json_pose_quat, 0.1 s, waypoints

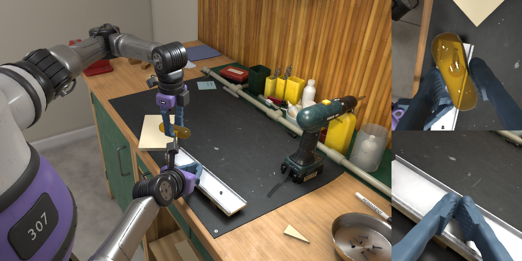R 383 350 906, 22 91 -36, 97 -23 1, 0. L 301 420 983, 1 2 -100, 25 97 3, 31. Camera 571 -353 1513, -22 81 -55, 97 26 0
{"right": {"position": [0.383, 0.350, 0.906], "rotation": [0.349, -0.645, -0.511, -0.447], "gripper": 0.000}, "left": {"position": [0.301, 0.420, 0.983], "rotation": [0.004, 0.124, 0.992, 0.013], "gripper": 0.031}}

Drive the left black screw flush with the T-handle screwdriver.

{"right": {"position": [0.384, 0.349, 0.892], "rotation": [0.344, -0.653, -0.511, -0.440]}, "left": {"position": [0.301, 0.420, 0.989], "rotation": [-0.003, -0.079, 0.997, 0.009], "gripper": 0.001}}
